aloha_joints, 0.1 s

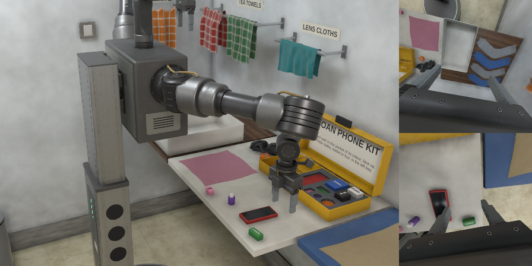R joints 98 65 -124 126 -65 -14 -41, 370 -410 879, 3 0 -100, 13 -99 0, 70. L joints -8 147 17 100 -79 55 118, 398 455 1318, 0 0 -100, 0 100 0, 110. Torso joints 770. Base. Camera -403 -1389 1648, 39 83 -39, 90 -43 1
[-0.131, 2.561, 0.296, 1.739, -1.385, 0.967, 2.065, 1.00, 1.707, 1.137, -2.162, 2.193, -1.130, -0.241, -0.711, 0.64, 0.770, 0.000, 0.000, 0.000]

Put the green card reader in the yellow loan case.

[-0.131, 2.561, 0.296, 1.739, -1.385, 0.967, 2.066, 1.00, 1.678, 1.207, -2.179, 2.306, -1.150, -0.307, -0.694, 0.64, 0.769, 0.000, 0.000, 0.000]
